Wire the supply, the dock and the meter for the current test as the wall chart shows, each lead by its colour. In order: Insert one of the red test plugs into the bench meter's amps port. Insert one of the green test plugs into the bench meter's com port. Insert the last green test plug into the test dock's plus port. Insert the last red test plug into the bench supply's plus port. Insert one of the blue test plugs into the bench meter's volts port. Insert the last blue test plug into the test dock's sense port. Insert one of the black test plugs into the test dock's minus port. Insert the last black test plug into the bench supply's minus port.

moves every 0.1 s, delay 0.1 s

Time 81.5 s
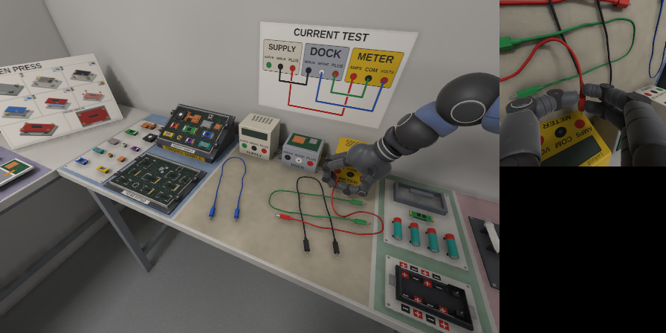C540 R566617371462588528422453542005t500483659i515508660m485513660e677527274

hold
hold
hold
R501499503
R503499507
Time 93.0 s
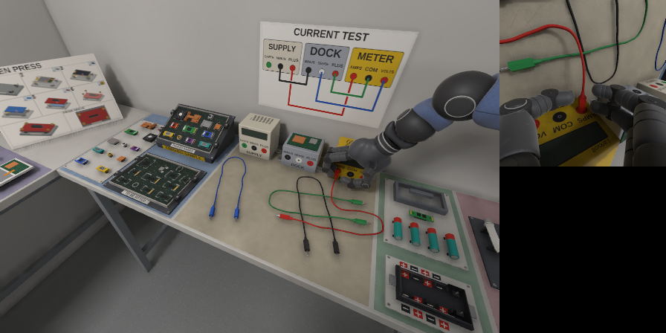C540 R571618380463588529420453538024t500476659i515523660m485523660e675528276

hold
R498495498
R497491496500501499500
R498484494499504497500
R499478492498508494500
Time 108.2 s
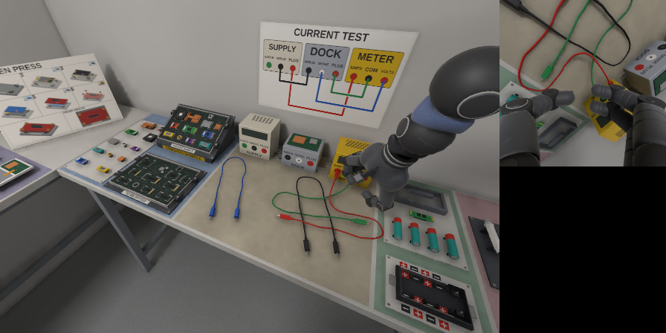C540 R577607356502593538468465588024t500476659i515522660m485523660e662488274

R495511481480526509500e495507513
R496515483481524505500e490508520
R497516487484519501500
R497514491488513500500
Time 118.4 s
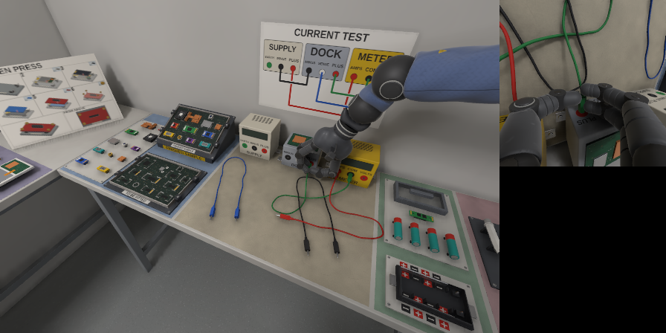C540 R551619390465592518418461541000t500486659i515505660m485512661e652506299

R504499509500500500500
R504499510
hold
hold
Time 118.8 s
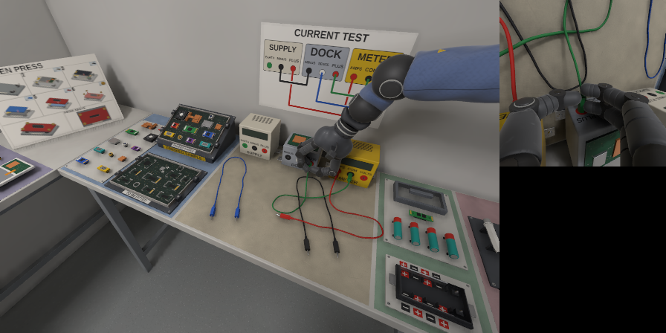C540 R551619391465592517417461541000t500486659i515505660m485512661e652507300

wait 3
R503499506
R501499503
R500499501
R499499499
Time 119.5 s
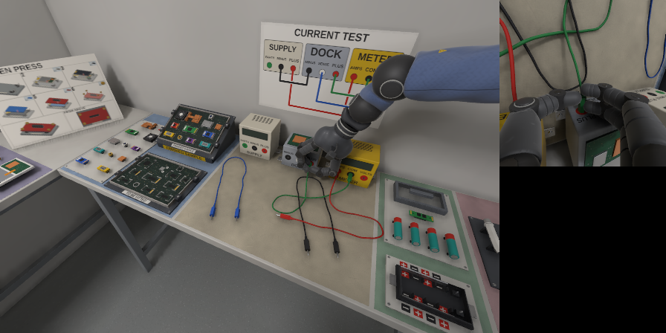C540 R551619390465592518418461541000t500486659i515505660m485512661e652507299

hold
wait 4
Rt500520486i500484490m500483489
Rt500508493i500497495m500494494
Rt500495499i500512499m500506498
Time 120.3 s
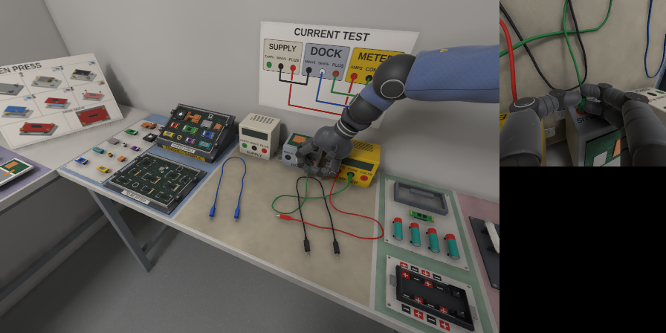C540 R551618390465592518418461541000t500486659i515505660m485512661e652507298

Rt500489501i500516500m500510499
Rt500488502i500516500m500510500
Rt500493501i500509501
Ri500503501m500502501
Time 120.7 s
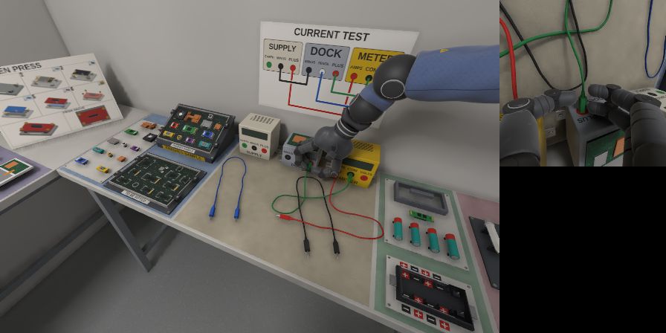C540 R551619390465592518418461541020t500477659i515520659m485521659e652507298

R499499500t500500499
hold
Rt500501500
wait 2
R498495498
R497491496501499499500
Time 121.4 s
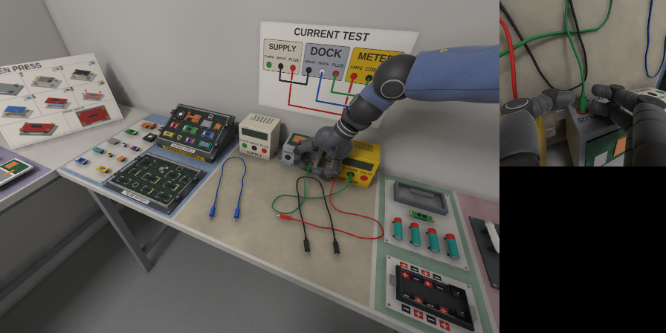C540 R551618390465592518418461541024t500476659i515523660m485523660e652507298

R496484494503497496500
R494479492506495492500e490474497
R491477486510489486500
R489479480514483481500
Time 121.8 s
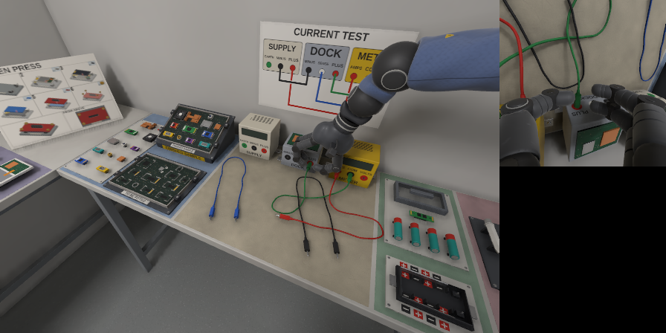C540 R549612387471593522412465533024t500476659i515523660m485523660e650500297

R487486475517479478500
R486493472517476477500e470462501
R486497471515474478500e471467502
R486499472512473481500e477476502
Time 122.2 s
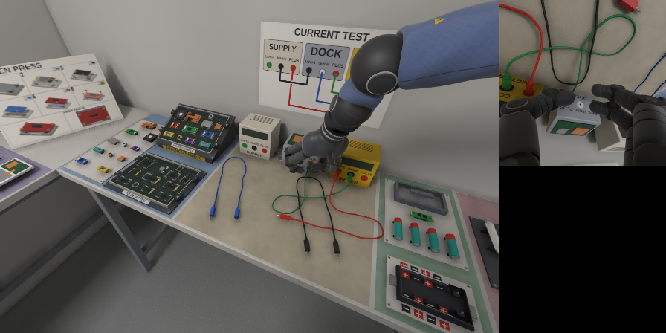C540 R544606375493591541401497490024t500476659i515523660m485523660e636478296

R487500472506472484500
R487499473500472486500
R487499473495471488500
R487499474491471489500e495492496
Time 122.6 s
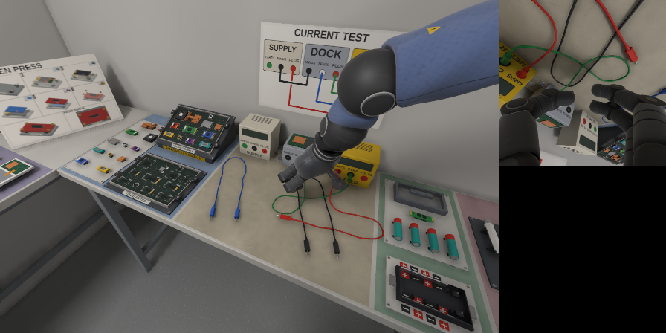C540 R539607363494591542416518449024t500476659i515523660m485523660e631473296

R487502474486471490500e491492500
R485506475483470490500e485495508
R486511477482471491500e479498515
R487516479482474492500e474501520
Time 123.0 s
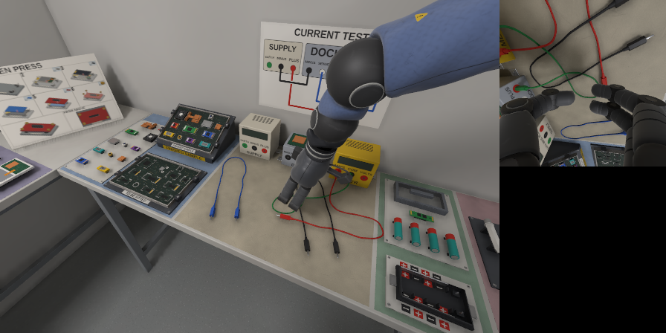C540 R534610352495598518449513415024t500476659i515523660m485523660e623469299

R490516483485480494500
R493515488489487495500
R496510494494493497500
R497506498
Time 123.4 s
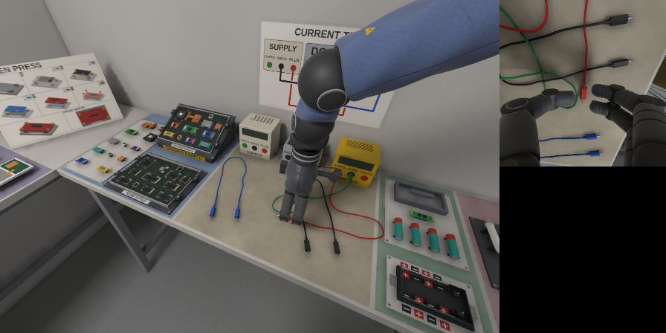C540 R532616346500600501469501405024t500476659i515523660m485523660e616470305

R499502499499500500500
hold
R499499500500500500500
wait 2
R497504498500501500500
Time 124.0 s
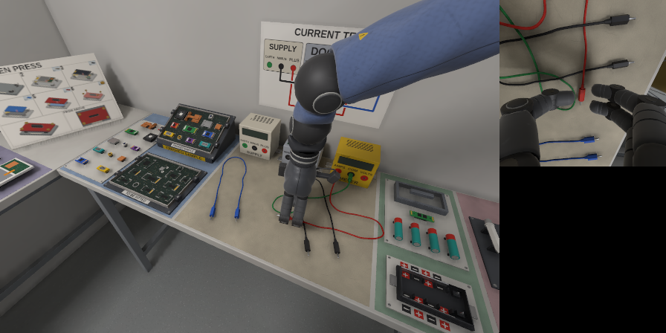C540 R531617346500600500470500405024t500476659i515523660m485523660e615471306

R496510497500502500500
R496514497500503500500
R496514498500503500500
R497514498
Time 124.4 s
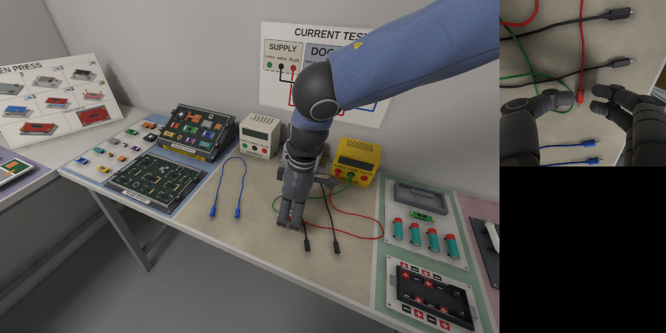C540 R531621345500600500468500405024t500476659i515523660m485523660e614474309

R498512498e497508507
R499508499
R499505500
hold
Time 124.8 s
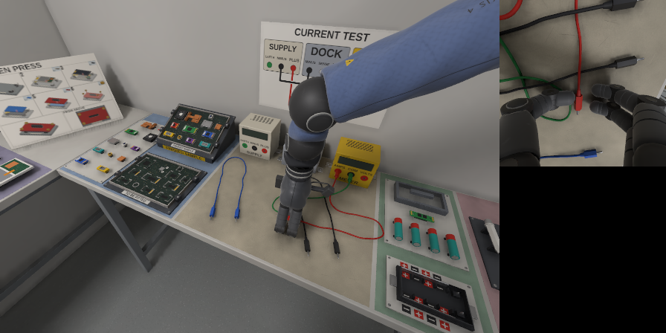C540 R530627345500600500466500406024t500476659i515523660m485523660e613478312

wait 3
Rt500499501
hold
hold
R499501501t500504501i500495500m500495500
R500501503
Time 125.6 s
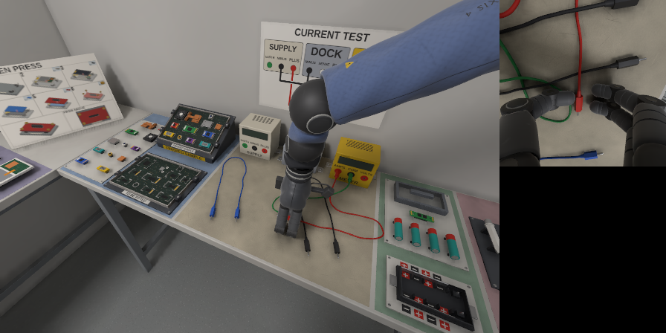C540 R530627345499600500466500406022t500477658i515522660m485522660e613478312

R500501503t500504501i500495500m500495500
Rt500503501i500495500m500495500
Ri500495500m500495500
Rt500503501i500494500m500495500
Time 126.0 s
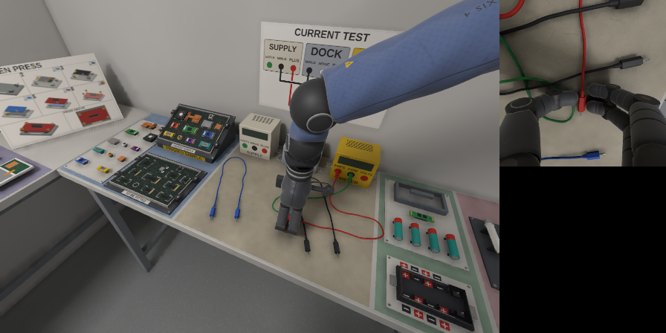C540 R531627346499600500466500406011t500482659i515515660m485515660e613478312

Rt500503500i500494500m500495500
Rt500499500i500494500m500494500
Ri500494500m500500499
Ri500494499
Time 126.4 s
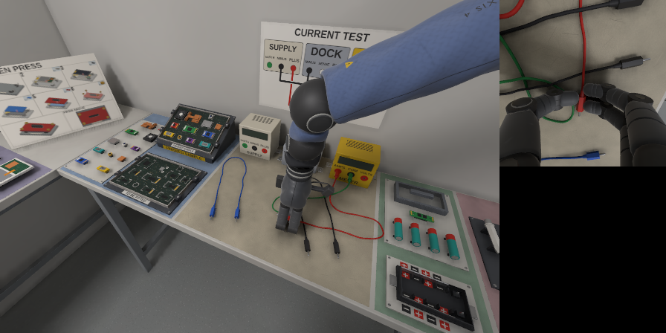C540 R530627346499600500466500406006t500482658i515509661m485512661e613478312

Rt500501500i500499499m500499499
Rt500504499i500498498m500496499
R499499500
R499497500m500496499
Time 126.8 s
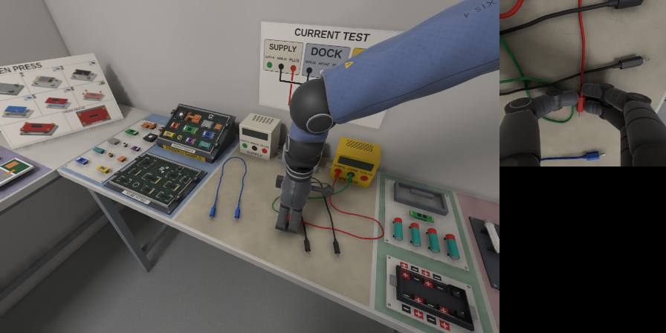C540 R531627346499600500466500406005t500482658i515508660m485512660e613478312

R499493500
R498489500t500504499m500496499
R498487499i500497499
R499487499500501499500
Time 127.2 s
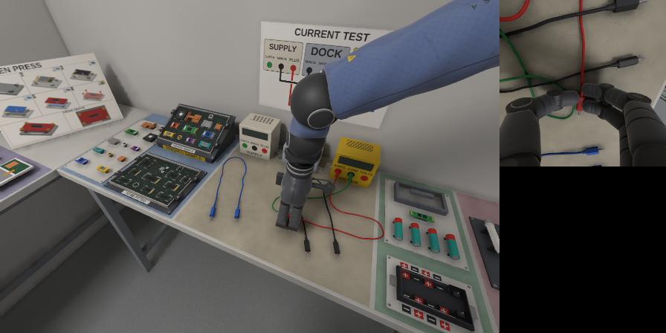C540 R530624346499600500466500406003t500483659i515508660m485510660e614476310

R499492500t500504498i500496498m500496498
R499497500t500505498m500495498
hold
Rt500506497i500495497m500495497
hold
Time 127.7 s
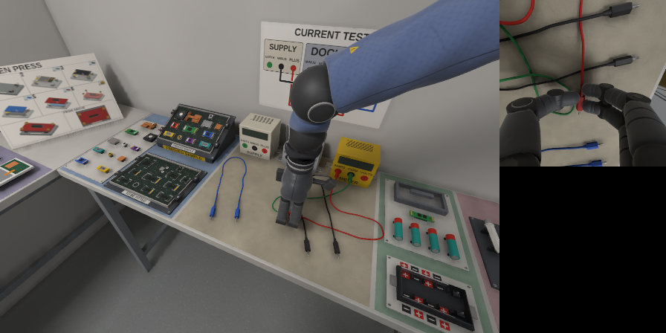C540 R530622346500600500466500406003t500484659i515508660m485510661e614475309

Rt500507497i500494497m500494497
hold
Rt500508496i500493496m500493496
hold
R498495501t500509495i500492496m500492496
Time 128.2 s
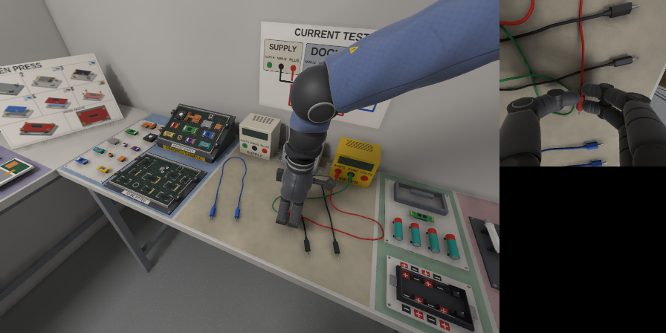C540 R530622346500600500466500406003t500484659i515507661m485510661e614475310

R498490503501502501500m500491496
R496483508505508503500t500510494i500491495m500491495e510494490
R493477514508514505500m500490495e513493487
R489474523512521507500e517497487
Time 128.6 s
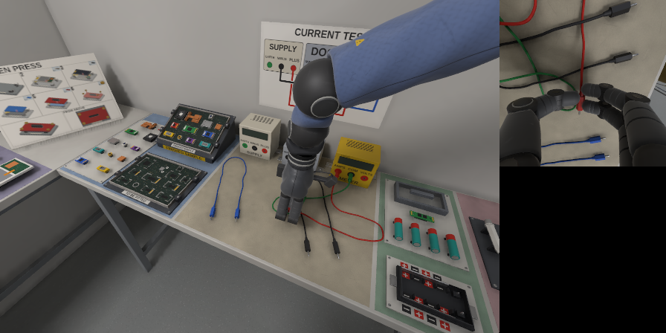C540 R529617349497600505458503409002t500484659i515507661m485510661e617472306

R487475530516527510500t500512493i500490494m500489494e518502489
R485481532518529512500e513505495
R485488533518530512500e505508504
R484494535513530512500e498513512
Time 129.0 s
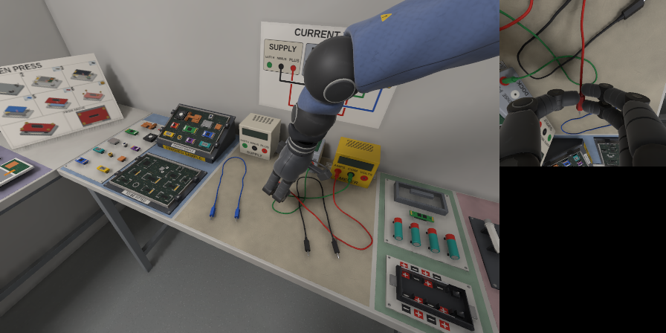C540 R524607362489595530425512435002t500484659i515507661m485510661e621473304

R483498536507530513500t500513492i500489493m500488493e494517516
R484500536500529515500e498521516
R485501536494527517500t500514492i500488493m500487493e505527516
R486503537489526519500e512536516
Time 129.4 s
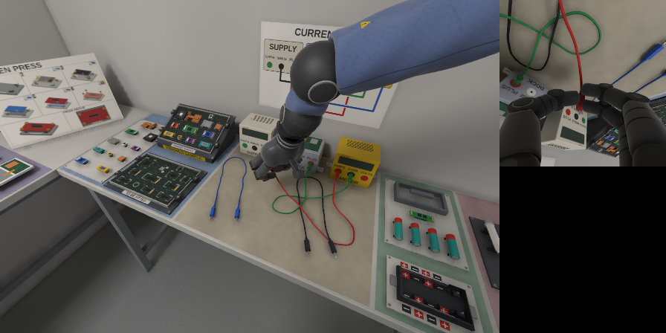C540 R518607378487591540403497475002t500484659i515507661m485510661e619481311

R486507537486525522500t500515491i500487493m500486492e517544516
R487512535486524522500e521550515
R488515531487521521500t500517490i500487492m500485491e520553514
R490517523490516517500
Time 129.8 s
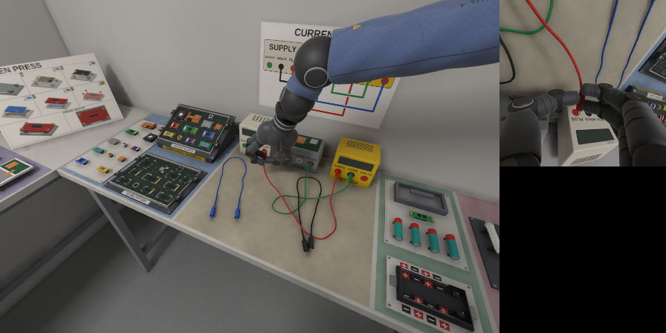C540 R512611394471591529407466516002t500484659i515506661m485510661e626501317

R493514516494511512500t500518489i500486491
R497510509497505507500
R499506505499501503500t500518488i500485490m500484490
hold
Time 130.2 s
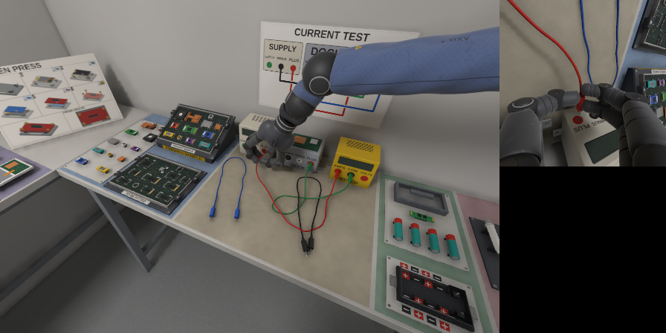C540 R509617400461589524417455532001t500484659i515506661m485510662e629511319

Rt500519487i500484489m500483489
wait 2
Rt500520487i500483489m500482489
hold
R499499500t500521486i500482488m500481488
hold
Rt500522485
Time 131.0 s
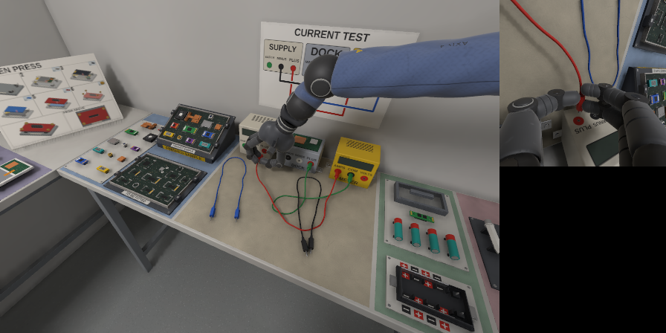C540 R510617400461589525417454532001t500484659i515506661m485510662e629512319

Ri500481487m500480487
R500499502499501501500t500523484
R501499505498501501500
R501500507498500501500
R501500506498499501500
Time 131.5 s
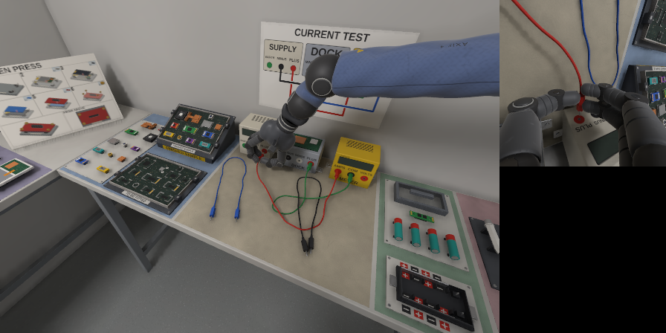C540 R510617402460589523418454533001t500484659i515506661m485510662e629513320

R501499505498500501500
R500499504
R499500503499500500500
R499501503
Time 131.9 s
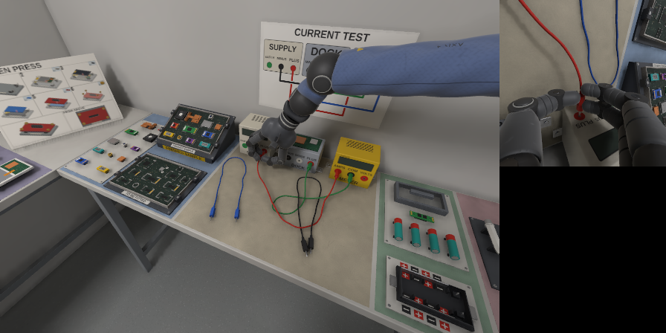C540 R511618404458589521418454534001t500484659i515506661m485510662e629514320

R499503504
R499503504
R500501503
R501499503
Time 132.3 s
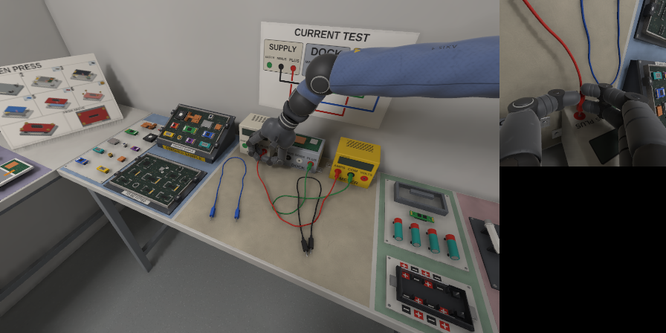C540 R511619406458589520418454534001t500485659i515506662m485510661e628515321

R501499503
R500499503
hold
R500499502
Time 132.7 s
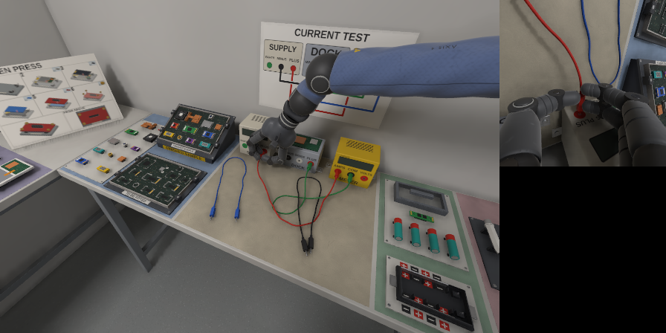C540 R511619406459589521418454534001t500485659i515506661m485510661e628515321

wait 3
R501499504
R502499506
R502499507e498499501
R503499507
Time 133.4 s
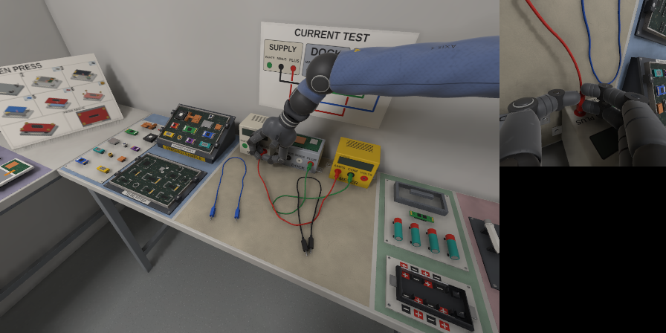C540 R512619407458589520418454534001t500485659i515506662m485510661e628514321

R503499509
R504499511
R503499509
R504499510
